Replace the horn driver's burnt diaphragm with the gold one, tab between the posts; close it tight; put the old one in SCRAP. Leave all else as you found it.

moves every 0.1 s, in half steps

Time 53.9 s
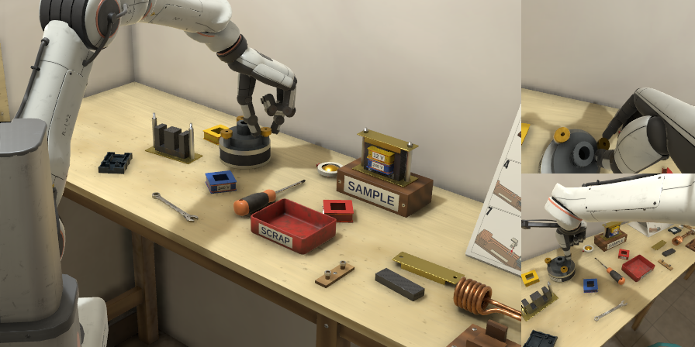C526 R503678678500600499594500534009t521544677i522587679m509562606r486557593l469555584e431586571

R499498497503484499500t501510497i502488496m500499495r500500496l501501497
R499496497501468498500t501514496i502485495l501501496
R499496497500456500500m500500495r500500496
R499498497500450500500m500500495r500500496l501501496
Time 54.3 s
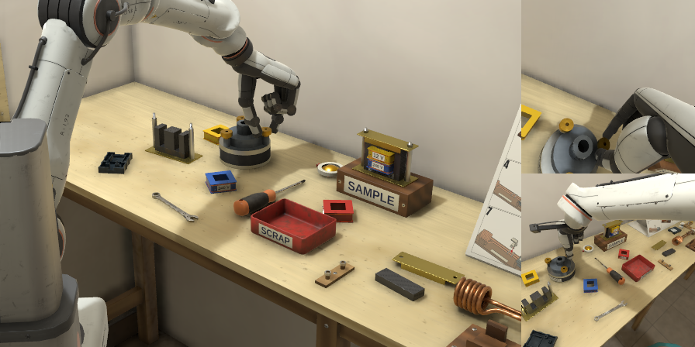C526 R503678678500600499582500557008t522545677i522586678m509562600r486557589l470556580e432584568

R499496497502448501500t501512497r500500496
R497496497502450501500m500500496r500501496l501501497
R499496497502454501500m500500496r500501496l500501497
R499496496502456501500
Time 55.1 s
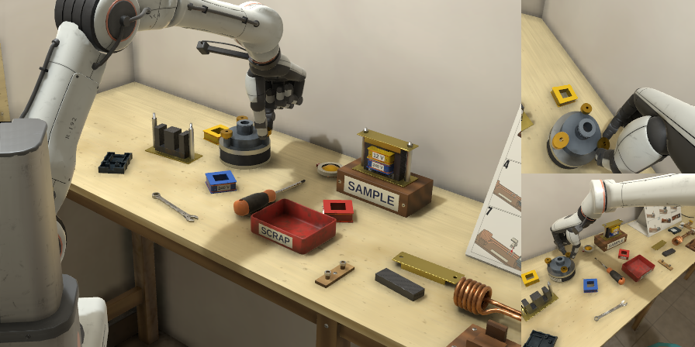C526 R503678678501600499525501597008t522545677i522587679m510562591r486559581l469559573e439585564

R499496497502450501500
R499496497502444501500
R499496497499440502500
R499496497499440502500
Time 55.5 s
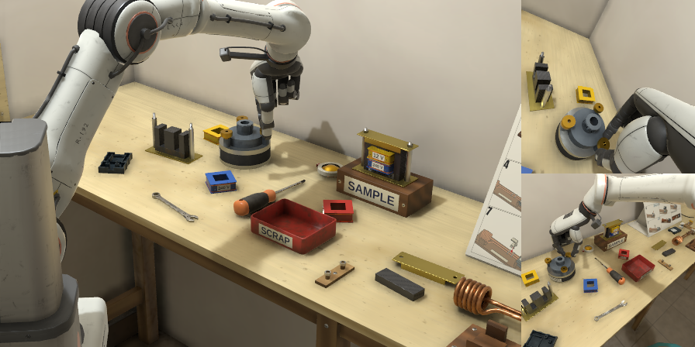C526 R503678678501600499483501599008t522545677i522586678m510563589r486560580l469559573e446591568

R499496496499442502500
R499496496499452502500
R499496496499466502500
R499496497499482502500
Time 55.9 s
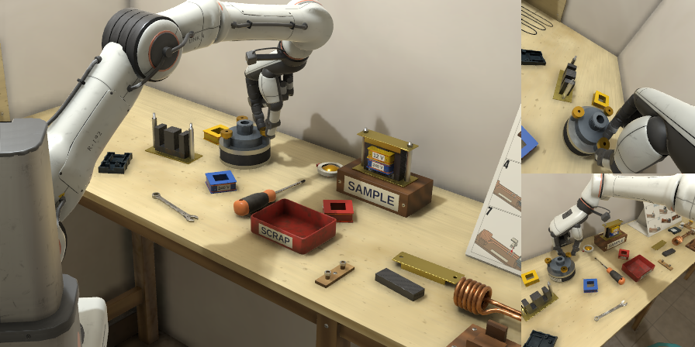C526 R503678678501600500453501588008t522545677i522586678m510563589r486560580l469559573e453599574

hold
hold
R499496496499500502500
hold
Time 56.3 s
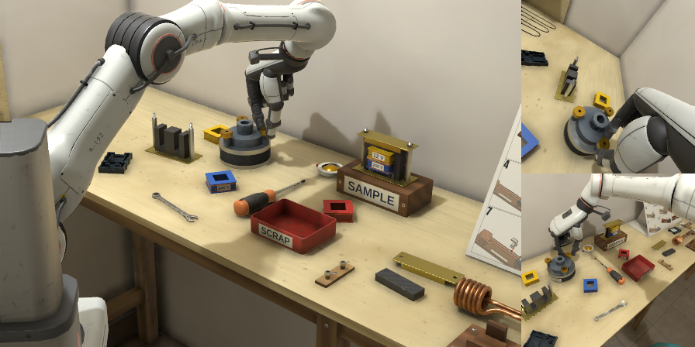C526 R503678678500600500452500588008t522546677i522587679m510563589r486560580l469559573e455601575

hold
R497496497500508500500t499510497i502487496m500501500r499501499
R499496497500518500500t500504499i501495499r500501500
R499494497500540500500t501500500i500501500m500499500r500499500
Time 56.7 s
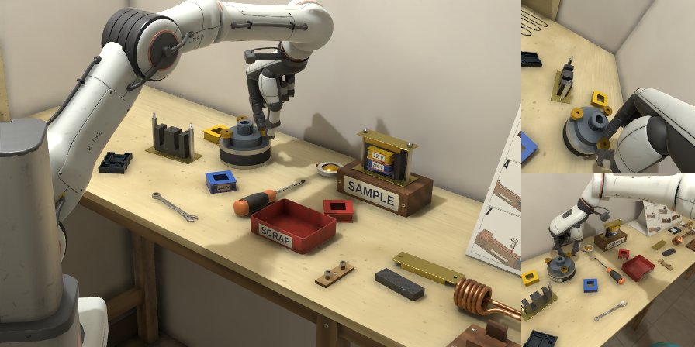C526 R503678678500600499461501592009t521545677i522587679m510564589r486561580l469559573e453599574

R499494497500562500500t501499500i500501500m500499500r500499500
R499494497503566499500t501498500i500502500
R499494497503562497500t501498500i500502500
R497496497501558498500t500496500i499504500m500500501r500500501l500500501
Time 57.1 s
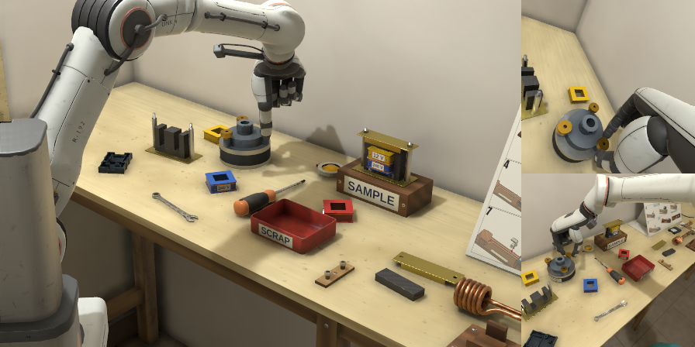C526 R503678678499600500508501600013t522543677i522590679m510563589r486560580l469559573e444589567

R497496497501554498500t500495500i499505499m500497505r500497504l501497504
R496496499501548498500t499497500m499499509r500498509l501497508
R496496499501546498500m499499507r500499507l500499505
R496496499499544497500m500500504r500500504l500500503
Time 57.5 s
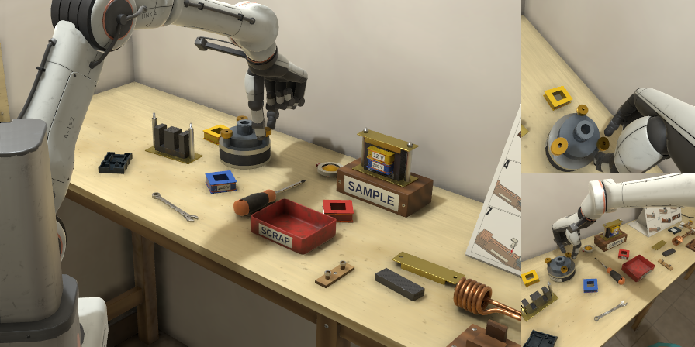C526 R503678677499600500544501590018t521539677i521595678m509561597r486558588l469556579e438584564

R498496499499544497500i500499500m500502506r500500503l501500502
R496498501501544498500r500500503l501500502
R496498501501544498500m499502505r500500503l501500502
R498496499499544497500m500500503r500500503l500500502
